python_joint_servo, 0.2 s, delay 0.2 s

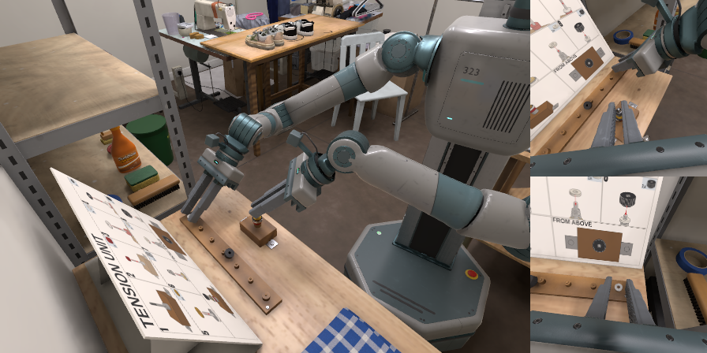R joints 27 52 -13 108 -149 76 36, 706 -516 31, 73 -18 -66, -25 -97 0, 28. L joints 74 -9 -74 80 -128 60 24, 635 -348 84, 34 -65 -68, -88 -47 0, 12. Torso joints 635. Base. Camera 1024 -2 600, -60 -49 -63, -60 80 -4
right.servo_j([0.467, 0.902, -0.234, 1.888, -2.599, 1.325, 0.627])
right.gripper.move(0.028)
left.servo_j([1.286, -0.149, -1.295, 1.391, -2.228, 1.055, 0.415])
left.gripper.move(0.012)
torso.move(0.635)
base.move(0.000, 0.000, 0.000)

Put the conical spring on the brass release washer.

left.servo_j([1.279, -0.148, -1.300, 1.389, -2.234, 1.048, 0.414])
left.gripper.move(0.009)
